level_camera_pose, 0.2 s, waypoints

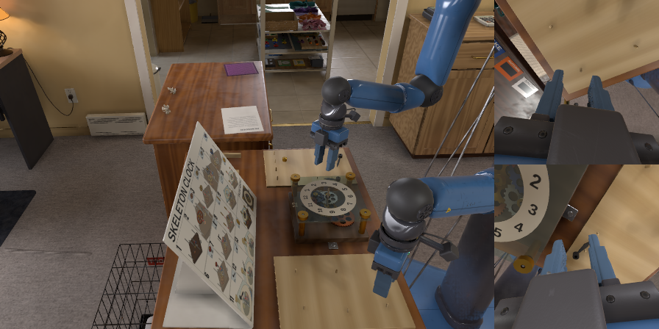R 211 654 918, -5 100 -5, -67 0 74, 32. L 266 660 501, 0 100 0, 58 0 81, 35. Base. Camera 752, -1 58 81, 100 2 0
R553664479495600495433500574032 L567665375500600500558500581035 B500500500

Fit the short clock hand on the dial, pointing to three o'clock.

R556665481497600493407500536029
